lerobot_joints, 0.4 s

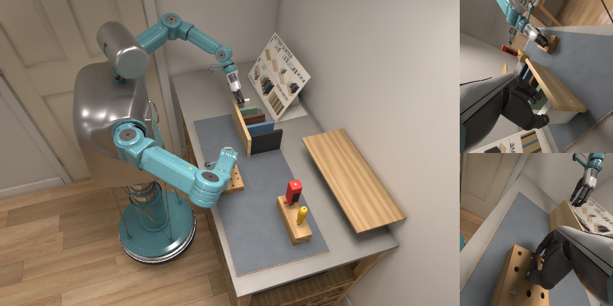R joints 95 51 -122 113 82 -21 -10, 415 -143 51, 2 4 -100, 34 94 5, 8, tips 18 30 106, 18 64 108, 6 44 74. L joints 105 44 -113 90 121 -38 -66, 556 162 162, 31 1 -95, -1 100 1, 36, tips 15 -22 124, 21 -72 125, 4 -73 125. Torso joints 326. Base. Camera 198 -1000 1219, 16 61 -78, 97 -26 0
{"right_j1.pos": 94.8, "right_j2.pos": 51.3, "right_j3.pos": -121.6, "right_j4.pos": 112.9, "right_j5.pos": 82.3, "right_j6.pos": -21.0, "right_j7.pos": -10.3, "right_grip.pos": 9, "right_thumb_x.pos": 17.6, "right_thumb_y.pos": 30.4, "right_thumb_z.pos": 106.5, "right_index_x.pos": 17.9, "right_index_y.pos": 63.7, "right_index_z.pos": 107.6, "right_middle_x.pos": 6.2, "right_middle_y.pos": 43.7, "right_middle_z.pos": 74.2, "left_j1.pos": 105.0, "left_j2.pos": 43.7, "left_j3.pos": -112.9, "left_j4.pos": 89.7, "left_j5.pos": 120.7, "left_j6.pos": -37.8, "left_j7.pos": -66.3, "left_grip.pos": 37, "left_thumb_x.pos": 14.8, "left_thumb_y.pos": -21.8, "left_thumb_z.pos": 124.1, "left_index_x.pos": 21.3, "left_index_y.pos": -72.4, "left_index_z.pos": 125.3, "left_middle_x.pos": 4.4, "left_middle_y.pos": -72.7, "left_middle_z.pos": 125.5, "t1.pos": 325.9, "forward.pos": 0.0, "left.pos": 0.0, "turn_left.pos": 0.0}

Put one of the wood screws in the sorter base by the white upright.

{"right_j1.pos": 93.3, "right_j2.pos": 50.1, "right_j3.pos": -121.5, "right_j4.pos": 111.8, "right_j5.pos": 81.0, "right_j6.pos": -20.2, "right_j7.pos": -9.1, "right_grip.pos": 9, "right_thumb_x.pos": 17.5, "right_thumb_y.pos": 30.3, "right_thumb_z.pos": 106.5, "right_index_x.pos": 17.8, "right_index_y.pos": 63.9, "right_index_z.pos": 107.7, "right_middle_x.pos": 6.2, "right_middle_y.pos": 43.9, "right_middle_z.pos": 74.6, "left_j1.pos": 105.0, "left_j2.pos": 43.7, "left_j3.pos": -112.9, "left_j4.pos": 89.7, "left_j5.pos": 120.7, "left_j6.pos": -37.8, "left_j7.pos": -66.3, "left_grip.pos": 38, "left_thumb_x.pos": 15.0, "left_thumb_y.pos": -21.8, "left_thumb_z.pos": 124.1, "left_index_x.pos": 21.3, "left_index_y.pos": -72.7, "left_index_z.pos": 124.8, "left_middle_x.pos": 4.4, "left_middle_y.pos": -72.7, "left_middle_z.pos": 125.5, "t1.pos": 325.9, "forward.pos": -0.1, "left.pos": 0.0, "turn_left.pos": 0.0}
